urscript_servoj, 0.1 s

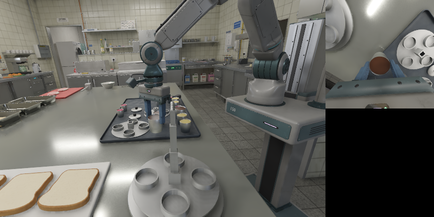R joints -20 38 -27 98 22 48 -47, 592 5 946, 1 0 -100, 51 -86 0, 56. Torso joints 546. Camera 728 522 1170, -29 -90 -33, -95 32 -5
servoj([-0.3458, 0.6655, -0.4649, 1.7155, 0.3783, 0.8444, -0.8189])
rq_move(125)
set_torso([0.546])

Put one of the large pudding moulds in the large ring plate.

servoj([-0.3879, 0.7291, -0.4532, 1.5580, 0.3711, 0.9325, -0.7271])
rq_move(147)
